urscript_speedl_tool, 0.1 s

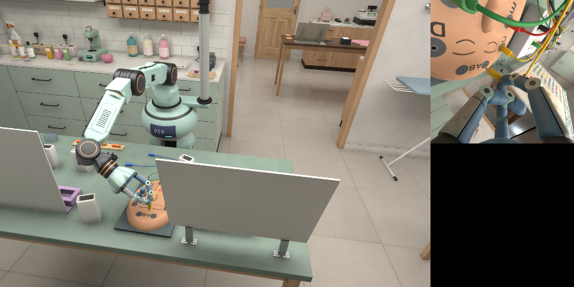R -200 653 652, 78 57 -26, 54 -82 -18, 12, tips 0 28 102, 6 2 142, -6 2 142. Base. Camera 755, 2 54 84, 100 -4 0

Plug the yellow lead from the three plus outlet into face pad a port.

speedl(in_tool([-0.014, 0.016, 0.057, -0.19, 0.12, 0.16]), a=5)
rq_move(255)
set_thumb([0.000, 0.000, 0.000])
set_index([0.000, 0.000, 0.000])
set_middle([0.000, 0.000, 0.000])
set_base([0.000, 0.000, 0.00])
